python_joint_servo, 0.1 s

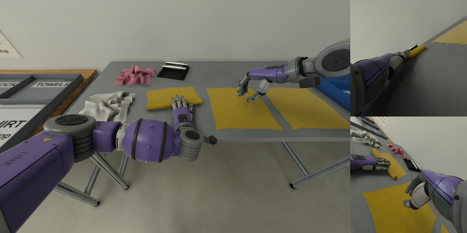R joints 111 72 -74 106 90 -50 -2, 559 -256 963, 14 10 -99, 81 57 17, 19, tips 15 30 124, 21 64 125, 4 63 125, -13 64 122. L joints 98 14 -100 101 -5 -95 106, 572 -34 820, 55 4 -84, -83 -14 -55, 30, tips 56 -104 74, 27 -144 96, 4 -153 102, -18 -144 99. Torso joints 357. Base. Head 0 46. Camera 187 0 1238, 70 0 -72, 0 -100 0
right.servo_j([1.931, 1.255, -1.285, 1.850, 1.567, -0.870, -0.035])
right.gripper.move(0.019)
right.move_thumb(0.015, 0.030, 0.124)
right.move_index(0.021, 0.064, 0.125)
right.move_middle(0.004, 0.063, 0.125)
right.move_ring(-0.013, 0.064, 0.122)
left.servo_j([1.705, 0.244, -1.753, 1.765, -0.087, -1.653, 1.844])
left.gripper.move(0.030)
left.move_thumb(0.056, -0.104, 0.074)
left.move_index(0.027, -0.144, 0.096)
left.move_middle(0.004, -0.153, 0.102)
left.move_ring(-0.018, -0.144, 0.099)
torso.move(0.357)
base.move(0.000, 0.000, 0.000)
head.move(0.000, 0.800)

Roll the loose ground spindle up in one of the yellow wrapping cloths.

right.servo_j([1.931, 1.253, -1.285, 1.848, 1.568, -0.871, -0.036])
right.move_middle(0.004, 0.064, 0.125)
left.servo_j([1.712, 0.248, -1.749, 1.738, -0.065, -1.613, 1.848])
left.gripper.move(0.029)
left.move_thumb(0.056, -0.104, 0.075)
left.move_index(0.027, -0.143, 0.096)
left.move_middle(0.004, -0.154, 0.101)
left.move_ring(-0.017, -0.136, 0.106)
head.move(0.000, 0.798)
